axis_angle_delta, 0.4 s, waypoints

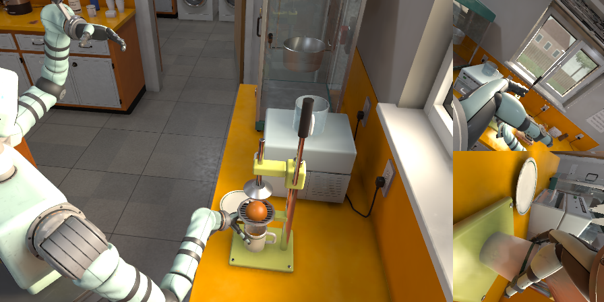R 531 -316 1006, 33 -76 -56, 92 40 0, 81, tips 13 -10 103, 18 89 104, 3 90 105. L 335 56 1620, -46 -88 -13, -88 44 16, 81, tips 13 10 103, 18 -89 104, 3 -89 105. Camera -108 -762 1962, 59 52 -62, 66 -75 0

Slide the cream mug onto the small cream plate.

right position: 0.1 -0.1 -0.1; gripper: 5.7; thumb: 0.0 1.1 0.1; index: 0.0 -1.2 0.2; middle: 0.0 -1.4 0.1
left position: 0.0 0.0 0.0
